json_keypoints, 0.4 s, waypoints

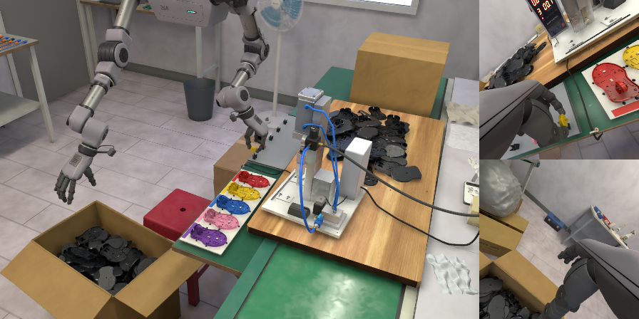R 640 -77 50, -1 -11 -99, 100 -9 0, 96, tips 15 -12 123, 26 105 124, 5 106 125, -16 106 122, -40 102 103. L 116 349 73, 0 -15 -99, 20 -97 14, 9, tips 14 -29 124, 22 -63 126, 5 -44 68, -11 -40 60, -27 -38 55. Base. Camera 1496 938 963, -76 -36 -53, -44 90 2
{"right": {"points": [640.6, -63.9, 169.6, 581.9, -71.4, 50.2, 697.4, -81.9, 50.4], "thumb": [15.0, -12.1, 123.1], "index": [25.9, 105.4, 124.4], "middle": [5.0, 106.3, 125.3], "ring": [-16.1, 106.2, 121.7], "little": [-39.7, 102.0, 103.2]}, "left": {"points": [115.7, 366.5, 191.4, 118.9, 334.7, 74.8, 113.0, 362.9, 70.6], "thumb": [13.9, -29.1, 124.0], "index": [21.8, -62.7, 125.7], "middle": [5.0, -43.7, 68.3], "ring": [-11.4, -40.1, 60.3], "little": [-27.1, -37.5, 55.0]}, "base": [0.0, 0.0, 0.000]}

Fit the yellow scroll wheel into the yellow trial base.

{"right": {"points": [641.7, -63.8, 170.2, 583.1, -71.3, 50.7, 698.7, -81.8, 51.1]}, "left": {"points": [210.5, 380.3, 203.4, 213.2, 353.0, 86.1, 208.8, 372.3, 83.2], "thumb": [16.9, -39.9, 121.1], "index": [20.9, -51.0, 122.0], "middle": [5.0, -43.7, 64.9], "ring": [-11.5, -41.3, 56.6], "little": [-27.1, -38.6, 52.2]}, "base": [-0.2, 0.0, 0.000]}
